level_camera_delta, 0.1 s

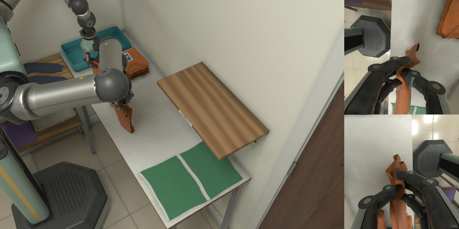R -203 1097 933, -2 100 -2, -85 -3 -52, 2, tips 0 -9 145, 23 -1 144, 0 11 147, -23 -3 146. L -360 1095 1191, -2 100 -3, 84 4 54, 3, tips 0 9 144, 23 6 144, 0 -12 147, -23 -3 146. Base. Camera 2130, 1 78 62, 100 -1 0

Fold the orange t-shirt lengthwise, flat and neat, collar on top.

R488481494499500501498t500512495i500499500m500491497r500496498 L489480494499500501497t500490495i500501499m500509497r500505498 B500500500
